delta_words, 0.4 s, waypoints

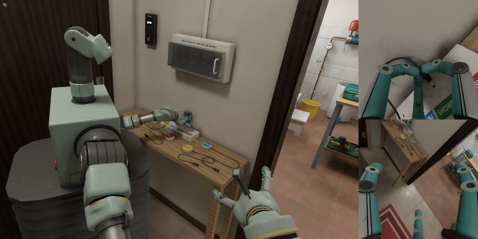R 209 435 450, 15 46 87, 99 -8 -13, 142, tips 0 -82 147, 71 41 147, -71 41 147. L 116 685 1347, 65 47 60, 52 30 -80, 6, tips 0 16 132, 4 -4 131, -9 -5 131. Base. Camera 1569, 3 45 89, 100 -7 0

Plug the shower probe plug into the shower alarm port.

R right 0 tipaway 0 L left 6 down 9 away 2 close 6t500489492i497510495m501509496 B500500500
